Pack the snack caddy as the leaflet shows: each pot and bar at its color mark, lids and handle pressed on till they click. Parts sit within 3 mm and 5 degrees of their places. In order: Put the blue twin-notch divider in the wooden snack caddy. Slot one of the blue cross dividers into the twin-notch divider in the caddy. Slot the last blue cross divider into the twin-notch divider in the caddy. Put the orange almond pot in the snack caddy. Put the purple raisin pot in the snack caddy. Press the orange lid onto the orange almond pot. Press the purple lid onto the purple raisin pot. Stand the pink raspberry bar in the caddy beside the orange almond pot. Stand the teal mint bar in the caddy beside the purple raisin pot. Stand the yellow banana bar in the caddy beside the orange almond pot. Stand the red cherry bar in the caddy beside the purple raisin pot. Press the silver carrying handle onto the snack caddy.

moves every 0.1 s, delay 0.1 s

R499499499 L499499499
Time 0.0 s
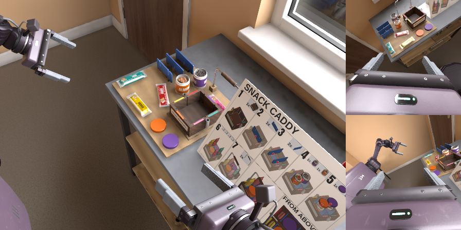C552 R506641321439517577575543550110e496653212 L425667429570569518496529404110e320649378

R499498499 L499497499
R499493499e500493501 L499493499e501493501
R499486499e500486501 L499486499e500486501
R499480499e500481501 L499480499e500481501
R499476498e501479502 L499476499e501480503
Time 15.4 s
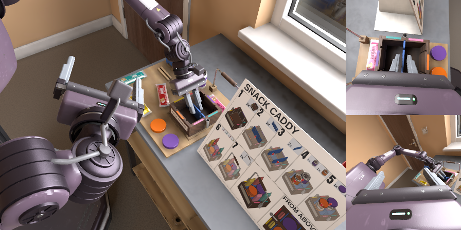C552 R472603353493517598590543499110e401615269 L523712420531582452416500445020e445619491

L492475522
L488481535
L485488544
L484493546
L484496547
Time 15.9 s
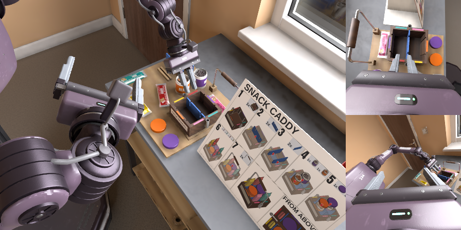C552 R472603353493517598590543499110e401615269 L517703440531582452416500445020e433614503

L484497547
L483499547499500500500
L483500547
L484500547
L484500546
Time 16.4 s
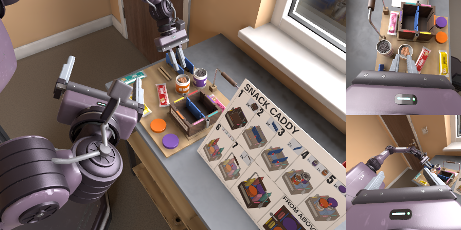C552 R472603353493517598590543499110e401615269 L507703469532582452416500445020e418611511

L484501546
L484503544
L487504535
L491504524
L495502512
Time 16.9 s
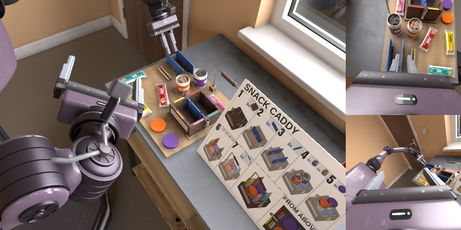C552 R472603353493517598590543499110e401615269 L501705487531582451416500445020e412610513

hold
hold
L499499499
L499500499
L501506495
L504514492500500499500
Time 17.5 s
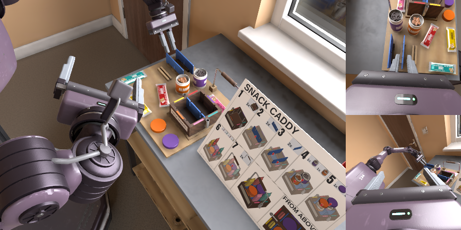C552 R472603353493517598590543499110e401615269 L501706488531582452416500445020e412610513

L503521493
L500524497
L499518499
L498510500
L498503500
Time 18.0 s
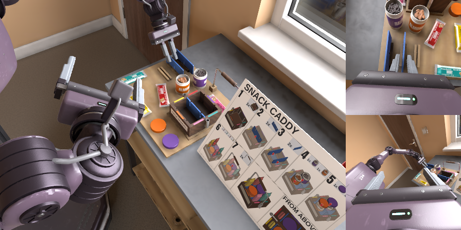C552 R472603353493517598590543499110e401615269 L502717486532581451416500445020e418613511

hold
hold
hold
L499499499500500500480
hold
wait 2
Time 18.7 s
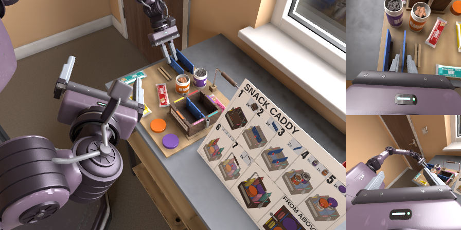C552 R472603353493517598590543499110e401615269 L502717486532581451416500445019e418613511

hold
hold
L499497500
L499489500
L499478498500499500500
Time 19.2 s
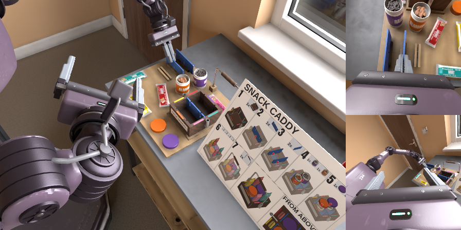C552 R472603353493517598590543499110e401615269 L502716486532581451416500445003e417613512

L502468489500494500500
L506462479500488500500
L509463469500482500500
L511468461500477500500
L513479455500474500500
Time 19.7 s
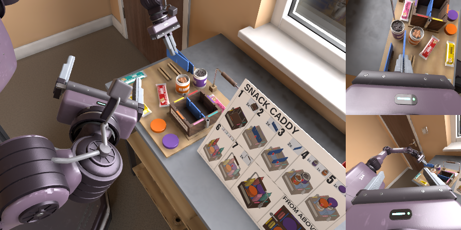C552 R472603353493517598590543499110e401615269 L506699476542582460431500428003e408609514

L514490452500472500500
L515496451500470499500
L514499451500469500500
L513500451500469500500
L512501452501469500500e563512461
